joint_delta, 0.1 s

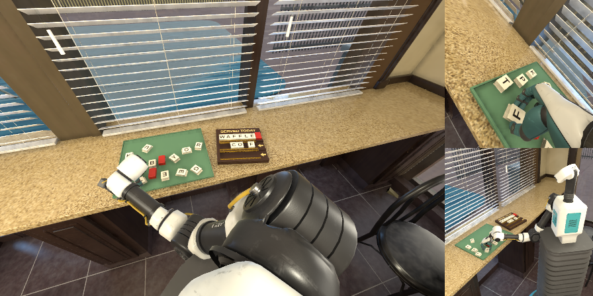R joints 25 -6 76 -19 -66 21, 584 -214 26, 0 0 -100, 95 -31 0, 31, tips 15 23 124, 24 70 125, 7 70 125, -10 40 66, -21 39 59. Torso joints 442. Base. Head -56 46. Camera 38 -70 677, 39 -58 -72, -83 -56 0

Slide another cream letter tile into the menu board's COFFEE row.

R500500500500500500483t501516495i499492498m499493497r500500497l500500497 E501500
